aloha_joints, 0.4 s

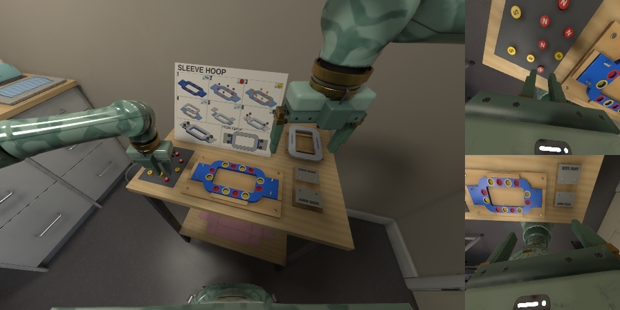R joints 129 41 -96 120 -99 110 -137, 385 -146 250, 0 0 -100, 0 -100 0, 110. L joints 94 50 -93 110 116 -102 93, 464 223 54, 0 0 -100, 0 -100 0, 24. Torso joints 290. Base. Head -1 48. Camera 164 -1 473, 66 -1 -75, -1 -100 0
[1.632, 0.865, -1.625, 1.927, 2.018, -1.778, 1.622, 0.22, 2.255, 0.710, -1.681, 2.099, -1.733, 1.920, -2.394, 1.00, 0.290, 0.000, 0.000, 0.000, -0.009, 0.846]

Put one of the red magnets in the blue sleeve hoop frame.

[1.618, 0.868, -1.626, 1.935, 1.992, -1.764, 1.622, 0.22, 2.255, 0.710, -1.681, 2.099, -1.733, 1.920, -2.394, 1.00, 0.290, 0.000, 0.000, 0.000, -0.009, 0.846]
